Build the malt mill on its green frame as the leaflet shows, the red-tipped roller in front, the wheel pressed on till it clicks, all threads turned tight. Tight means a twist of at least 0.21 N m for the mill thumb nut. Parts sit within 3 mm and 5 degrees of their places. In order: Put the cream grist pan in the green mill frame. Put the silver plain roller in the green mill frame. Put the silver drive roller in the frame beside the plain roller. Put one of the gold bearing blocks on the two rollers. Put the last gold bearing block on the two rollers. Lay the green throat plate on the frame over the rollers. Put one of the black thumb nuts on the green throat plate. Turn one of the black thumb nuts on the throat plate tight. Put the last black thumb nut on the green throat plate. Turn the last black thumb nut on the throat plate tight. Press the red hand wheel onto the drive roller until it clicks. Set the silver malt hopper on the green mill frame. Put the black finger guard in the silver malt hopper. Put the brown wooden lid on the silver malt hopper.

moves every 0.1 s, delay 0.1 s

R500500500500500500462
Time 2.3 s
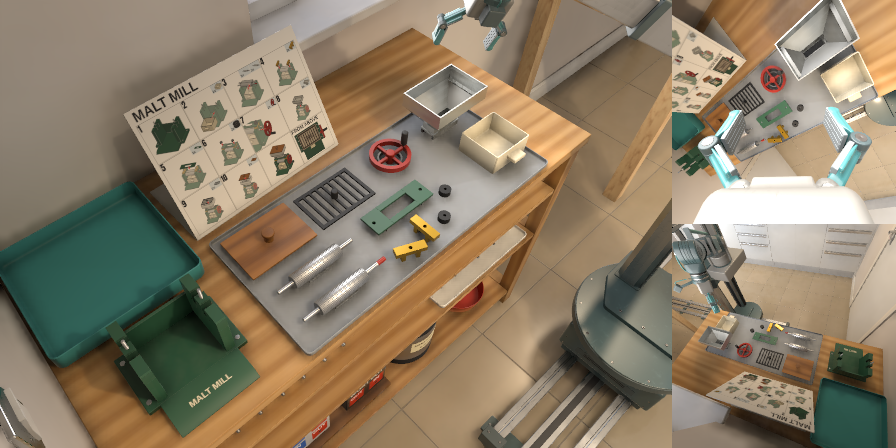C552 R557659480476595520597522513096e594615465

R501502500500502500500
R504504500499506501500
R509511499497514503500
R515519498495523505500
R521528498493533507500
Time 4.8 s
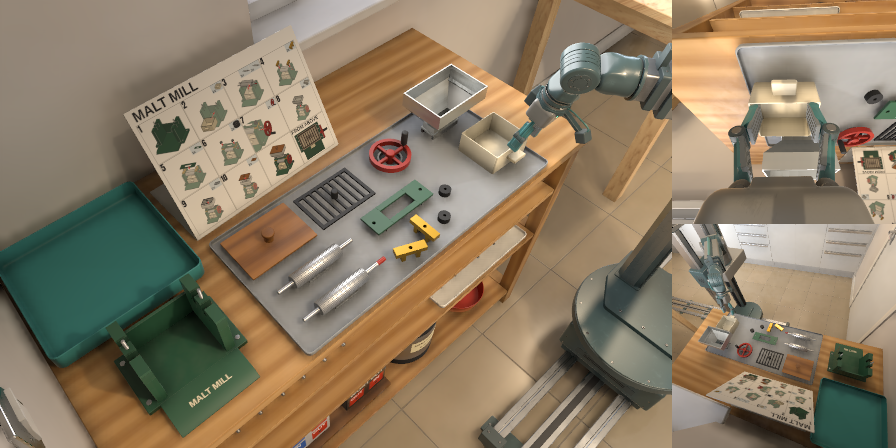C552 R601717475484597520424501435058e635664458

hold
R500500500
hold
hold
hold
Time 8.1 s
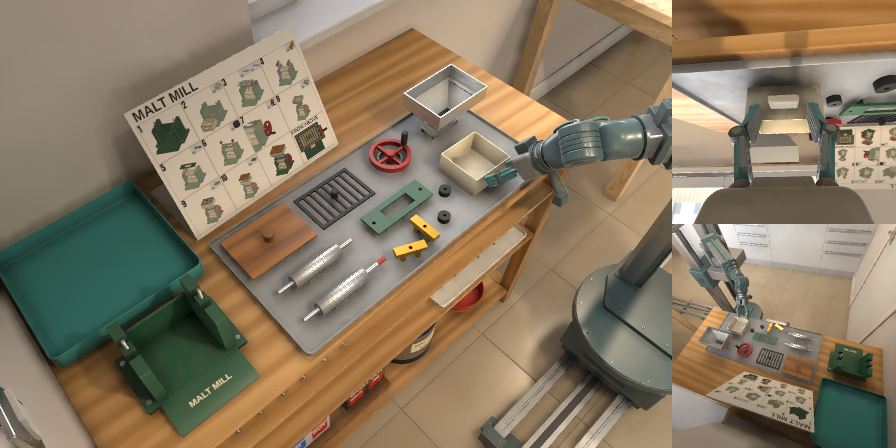C552 R587727457463582544423500437058e633679434

hold
hold
R500501500
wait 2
R500500500500500500460
R500500500500500500460
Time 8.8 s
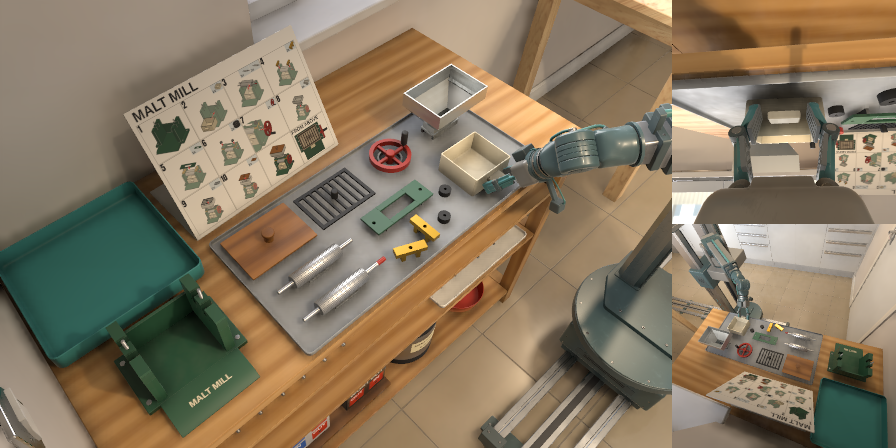C552 R587732457463582544423500437058e633682434

R500500500500500500460
R500500500500500500460
R500500500500500500460
hold
hold
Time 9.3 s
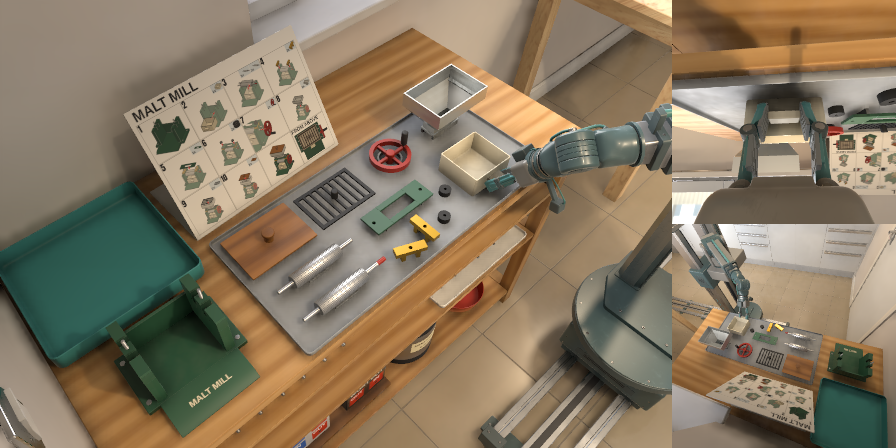C552 R587731457463582544423500437039e633682434

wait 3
R500497500
R500492500
R500483500
R500474500
R500467500
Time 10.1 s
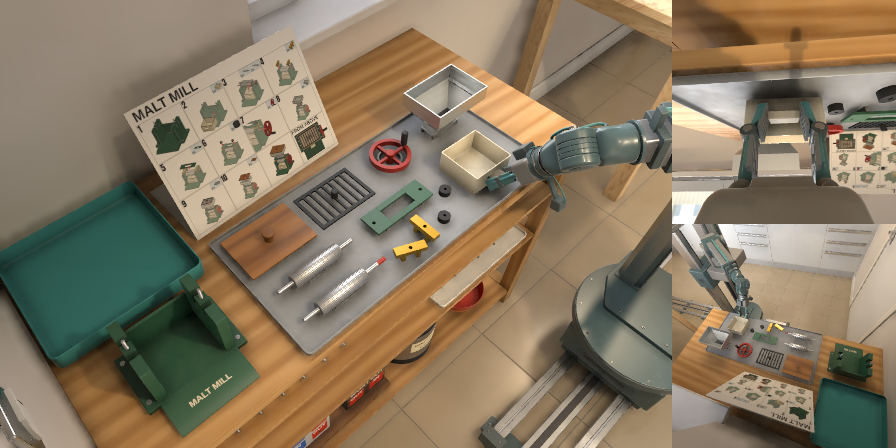C552 R587729457464582544423500437039e633680434

R500466500
R500473500
R500481500
R500490500
hold
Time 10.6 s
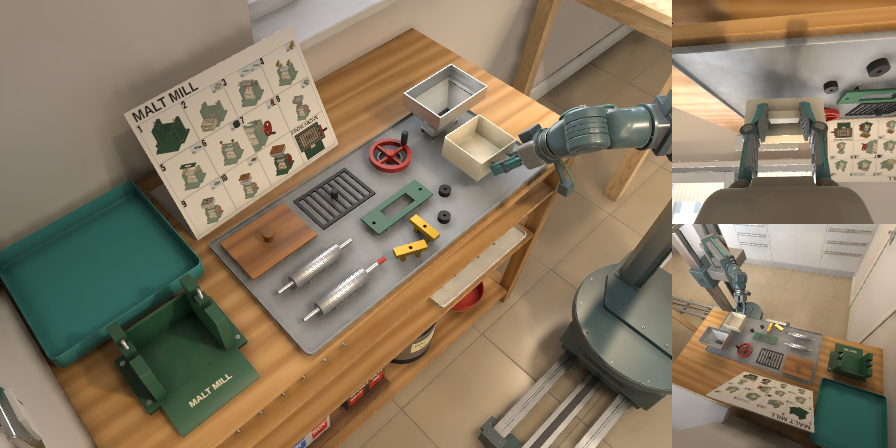C552 R587718457464582544423500437039e633671434

hold
hold
hold
B506500500
B516500500
R499501499501500500500 B528500500
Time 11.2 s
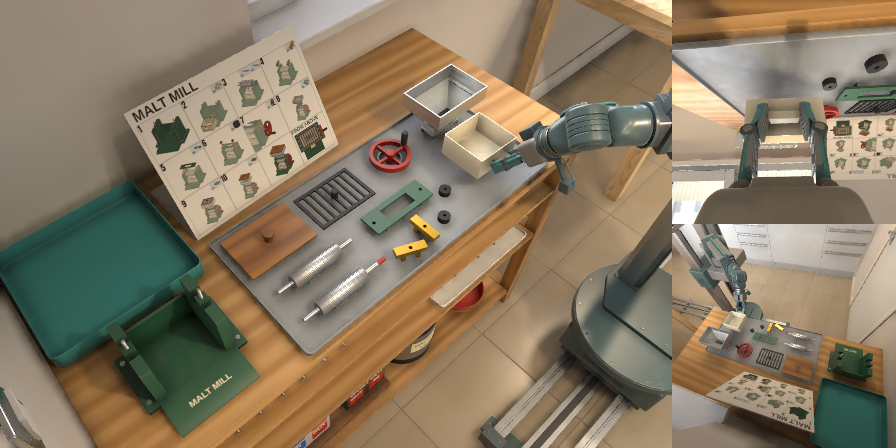C552 R587716456463582544423499437039e633670433

B538500500
B548500499
B556500499
B562500499
B565500500
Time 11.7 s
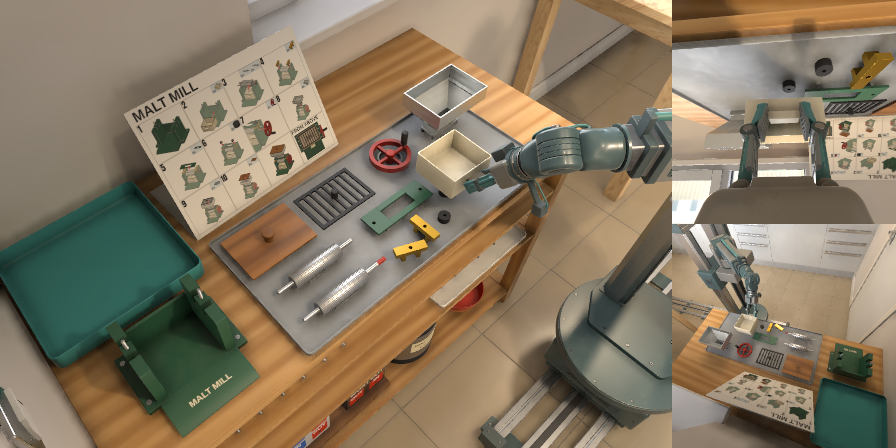C552 R568717441464582544423500437039e617670419

B567500500
B568500499
B566500499
B562501499
B556501500
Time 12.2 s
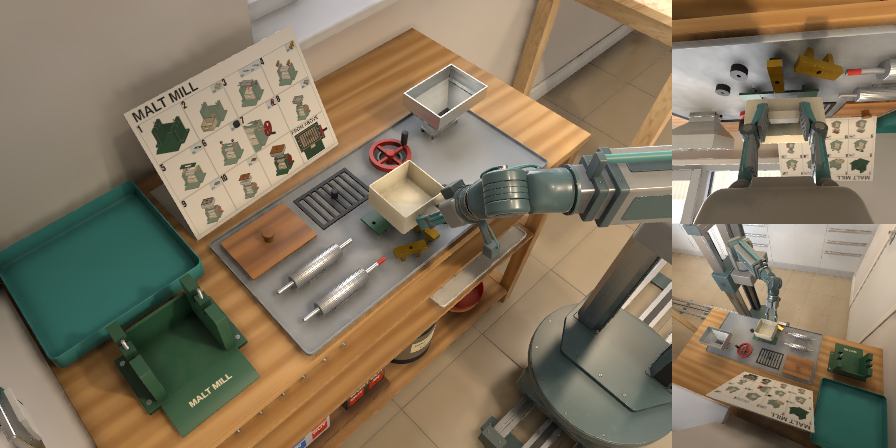C552 R542717418464582545422500437039e590670396

B548500500
B539500500
B529500499
R501499500500500501500 B518500500
R501499501
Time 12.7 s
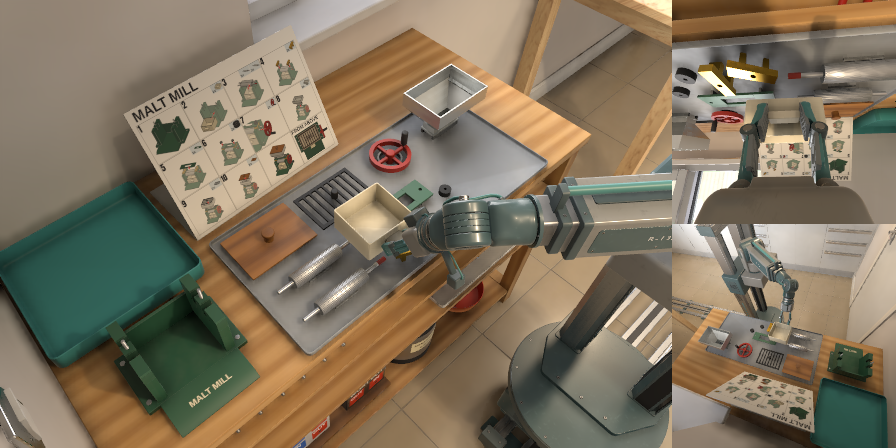C552 R525717404464582545422500437039e572670381

hold
hold
hold
hold
hold
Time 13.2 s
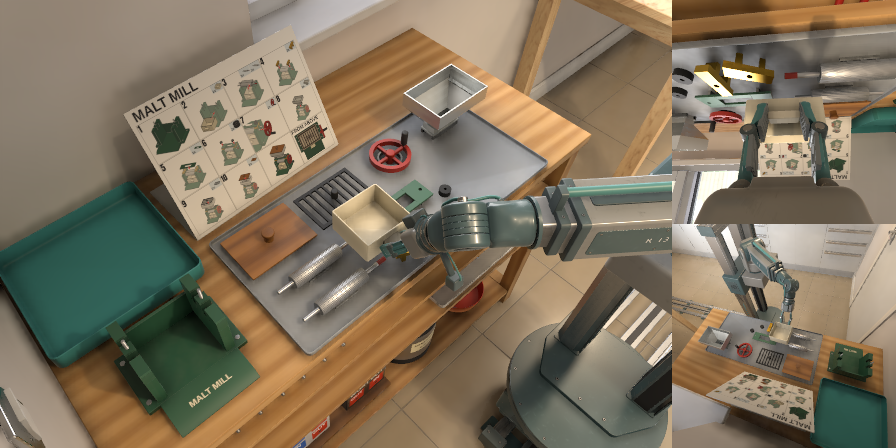C552 R525717403463582545422500437039e571670380

R500500499
R497500495
R493499488
R484499473
R476499458
R468499444500499500500
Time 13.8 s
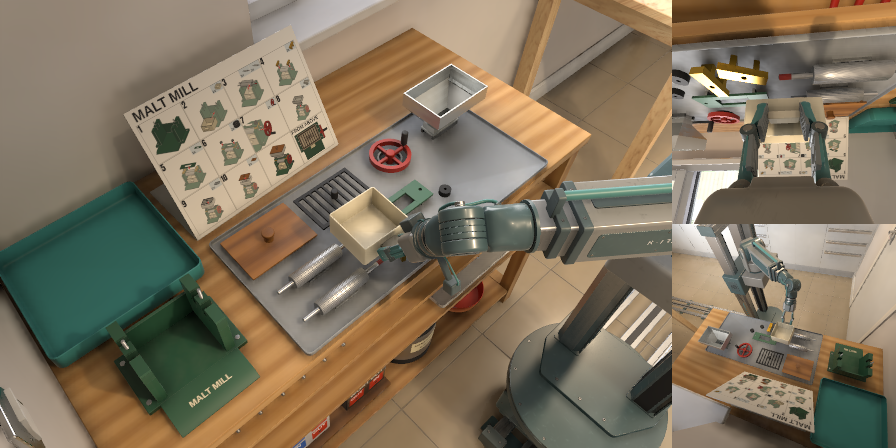C552 R523716400463582545422500437039e569670377

R463499435
R460498430
R459498428499499500500
R458499429
R457500430499499500500
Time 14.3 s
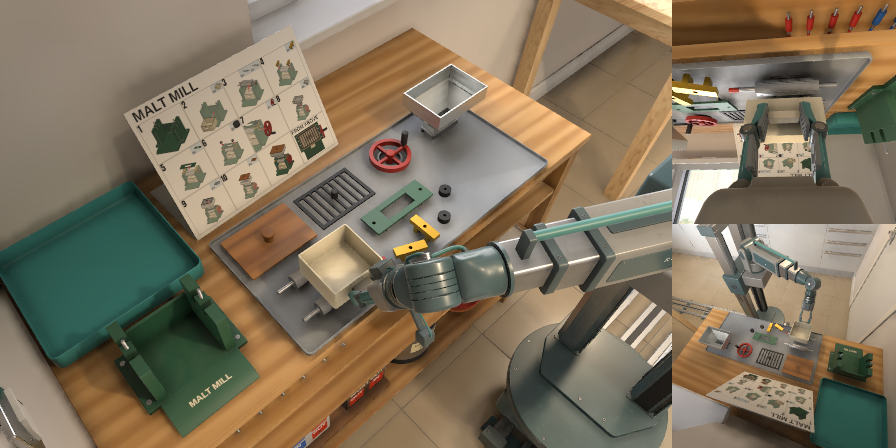C552 R508716374463582545423500436039e553670356

R455502431
R453503432500498500500
R451506435
R448508437
R445511440
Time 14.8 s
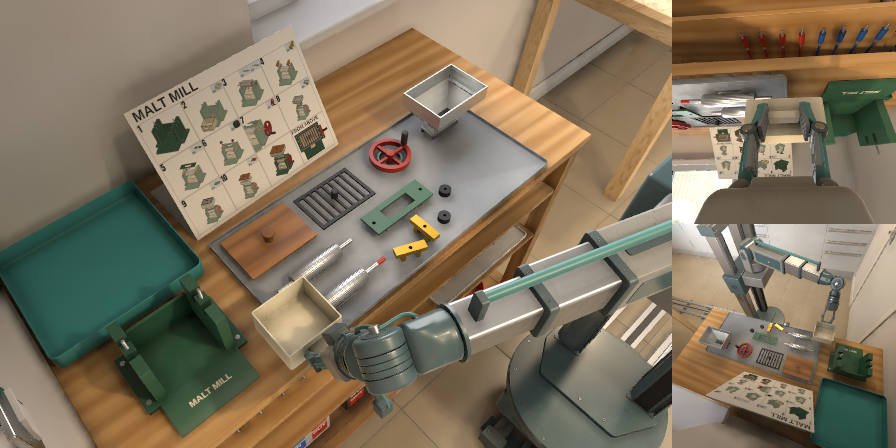C552 R489717346463582544424500435039e533670331

R443513443500499500500
R445515449
R450514457
R462511469
R475508480500499501500
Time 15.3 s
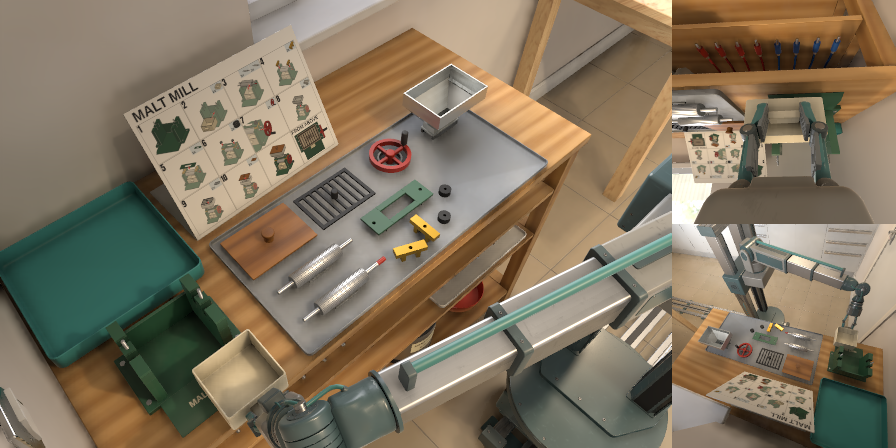C552 R466722324463582543424500435039e509675310

R487504490
R494502496
hold
hold
hold
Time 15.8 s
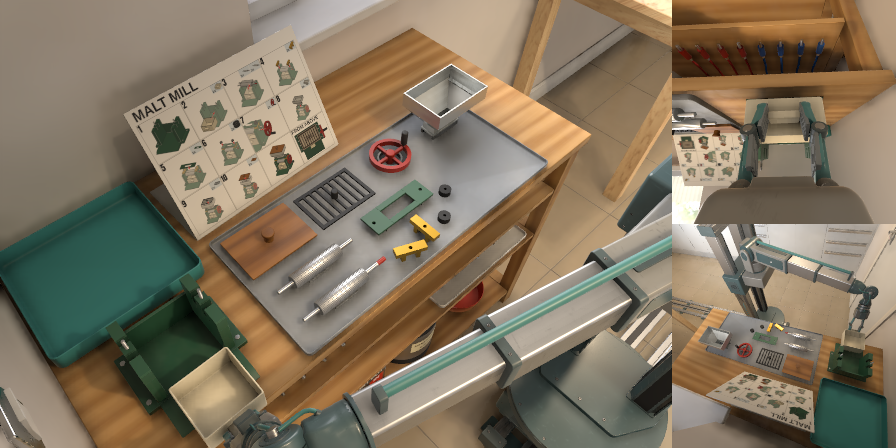C552 R459724318462582543425500434039e503677305

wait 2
R499500501
R497501503
R493503507
R489506511500501500500
R485507516
R482508520
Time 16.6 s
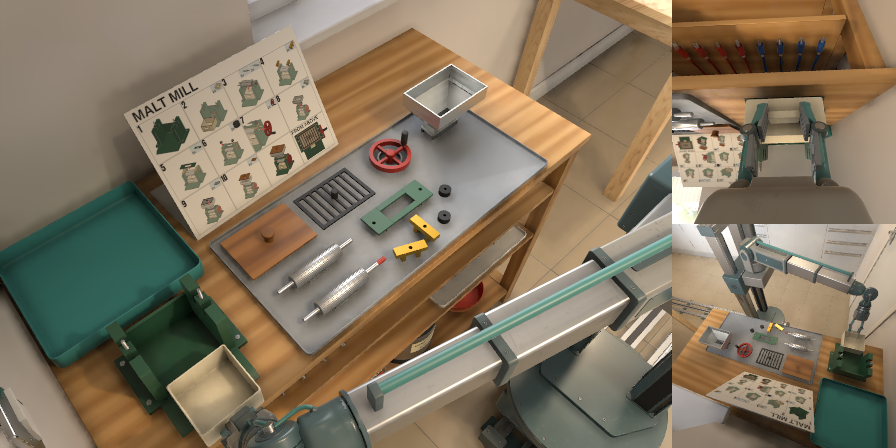C552 R457725320462582543425500434039e501678307

R478507525
R474506529
R470504532
R468503536
R469502536
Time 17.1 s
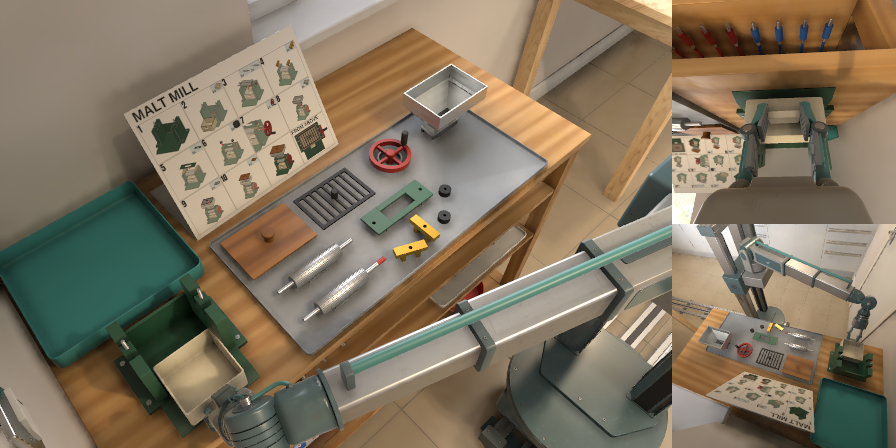C552 R448728331462582543424500435039e492680316

R471502534
R476502528
R481502522
R488501514
R493501508
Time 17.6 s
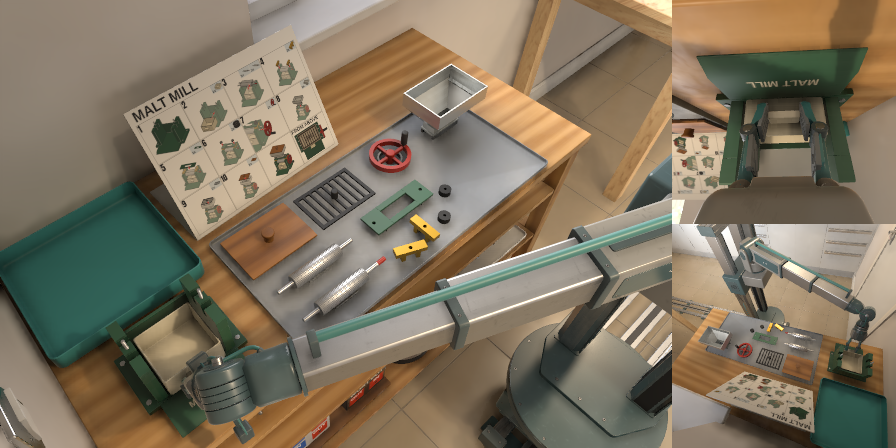C552 R437729344462582543424500435039e482681327

hold
hold
hold
R496501504
R495501505
R494501506
hold
hold
R494501506
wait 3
R493501507
hold
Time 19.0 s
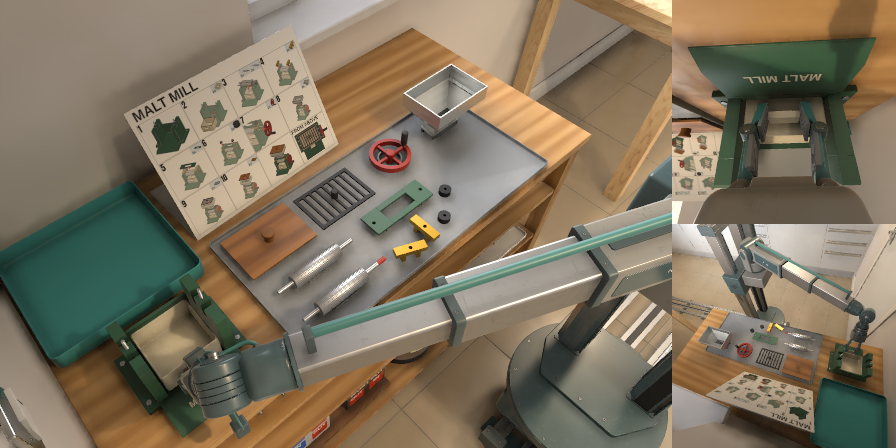C552 R436729345463582543424500434039e481681328

hold
hold
R492501508
R492501509
R491501510
hold
R490502510
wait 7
R491502509
R492501508
R495501505
R497500503501500500500
R498500502
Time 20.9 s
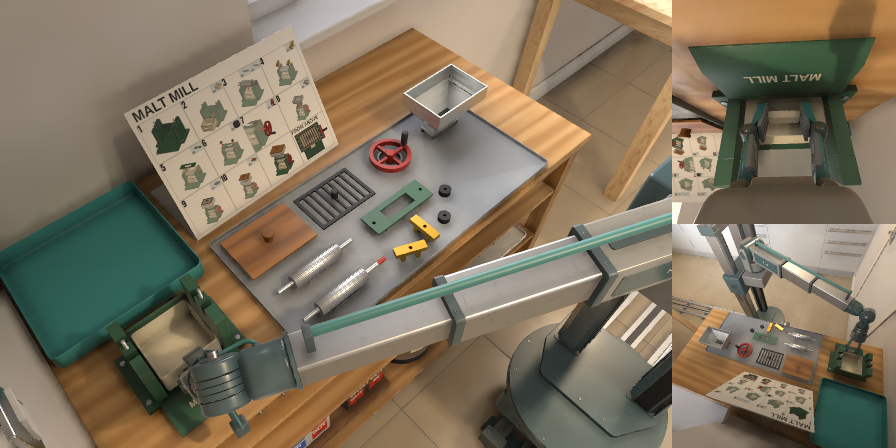C552 R436729345463583542424500434039e480681329

R499500501500500500500
hold
hold
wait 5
R499500500500500500515
hold
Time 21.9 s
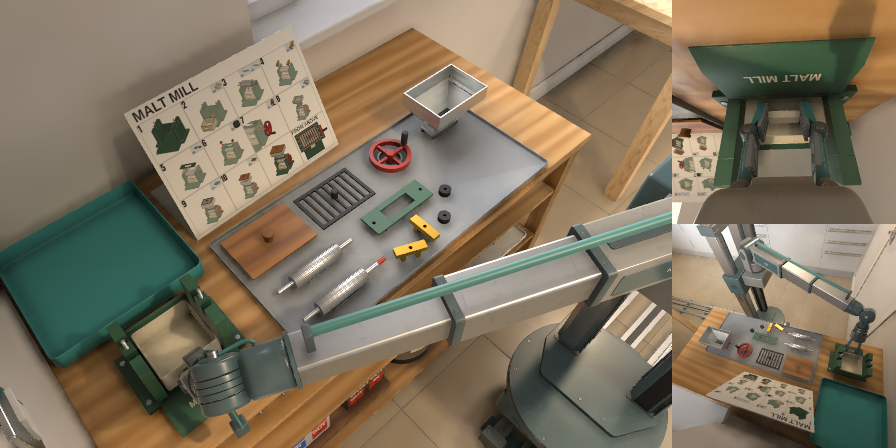C552 R436729345463583542424500434039e480681328

hold
hold
R501500500
hold
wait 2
R503499497
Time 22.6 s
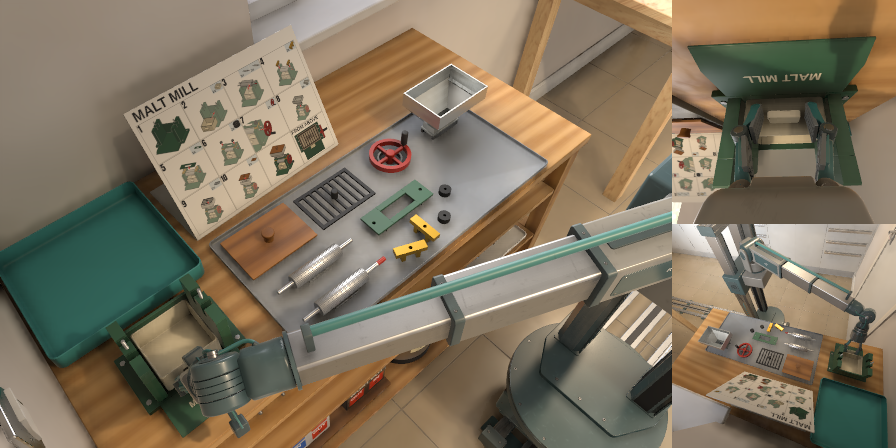C552 R435729345463583542424500434054e480681329

R506496494
R514489491498502500500
R523481491496504500500
R534473499491509500500
R542470508487514501500
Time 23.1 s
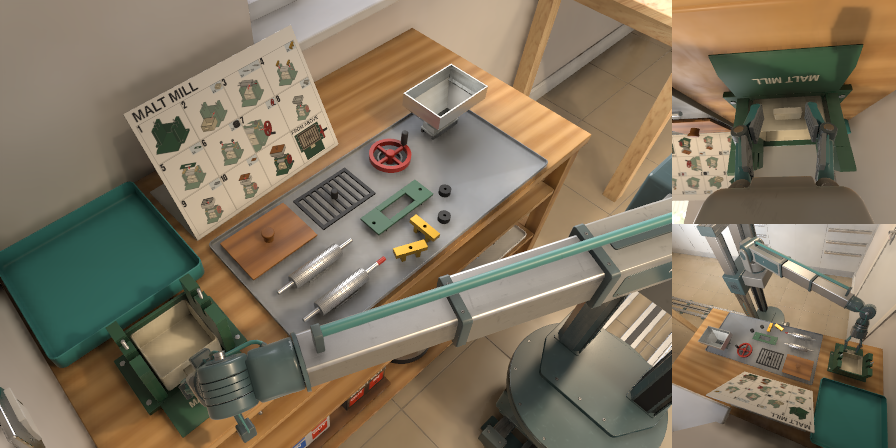C552 R440726342464584541423498436054e484678327

R547474519481520501500
R549480526476525501500
R551488531472530501500
R553493532469533502500
R555497535467535502500
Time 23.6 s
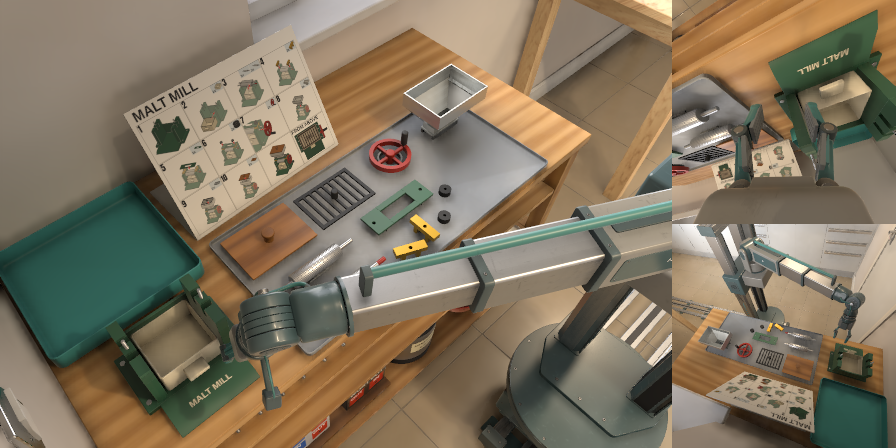C552 R460716351473593524407481468054e498665341

R555499537466536502500
R552500542466536502500
R547502546467536501500
R539503552468534501500
R531505559470532501500
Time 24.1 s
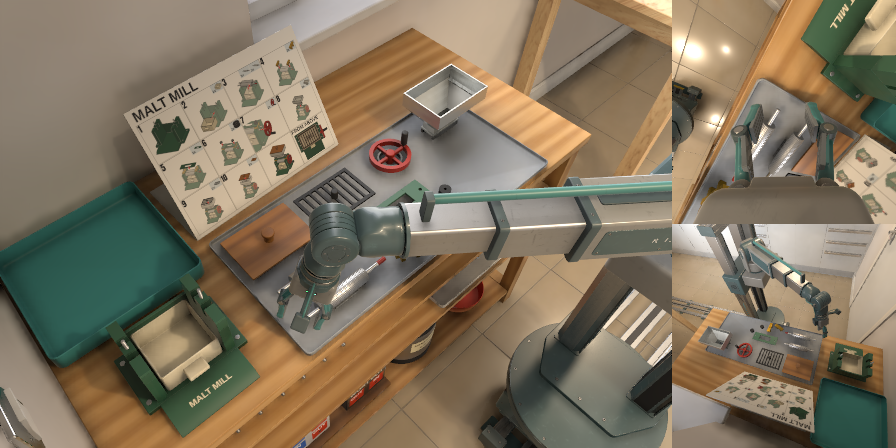C552 R482716367473596491407476529054e520663371

R521506566473529501500
R512508571476526501500
R504508571479523501500
R498508565482519501500
R496506549487514501500
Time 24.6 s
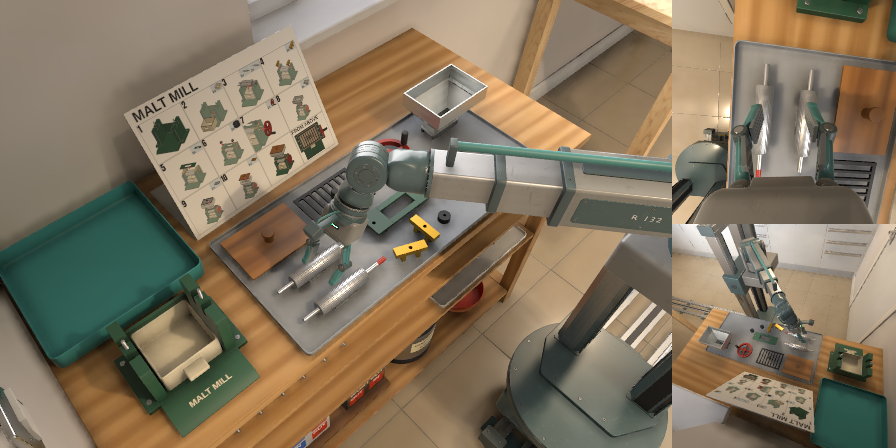C552 R489719395463588469427493568054e535669405

R496505532492509500500
R498503517496505500500
R499501508
hold
hold
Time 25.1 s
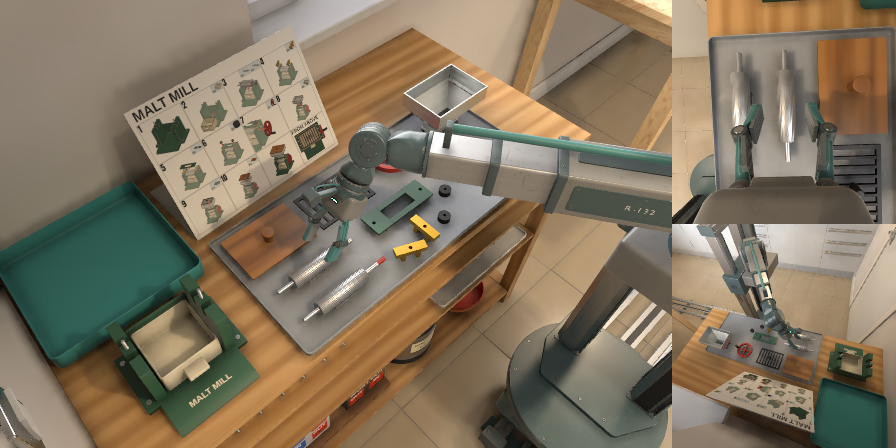C552 R488721406459584464435500576054e536673420

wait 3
R500503500500500500492
R500508500
R500517501
R499525501
R499530501
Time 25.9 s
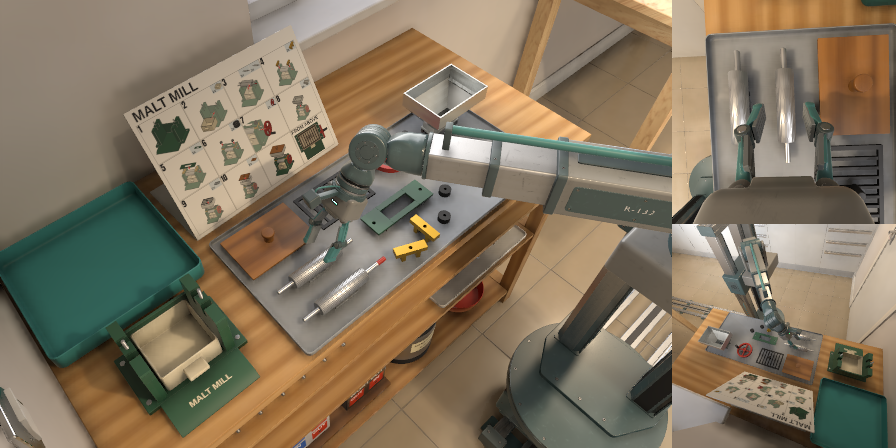C552 R488723406459584465435500576046e536674420

R499530500
R500524500
R500516500
R500509500
hold
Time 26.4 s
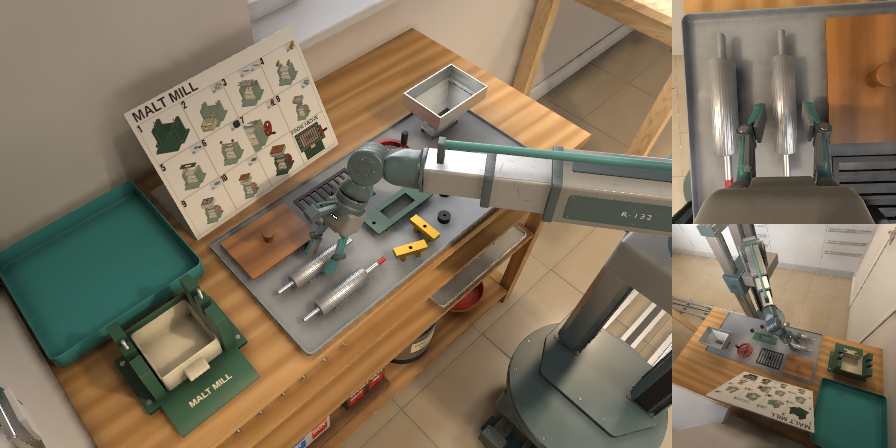C552 R488734406459584464435500576046e536683420

hold
hold
R500500500500500500460
R500500500500500500460
R500500500500500500460
hold
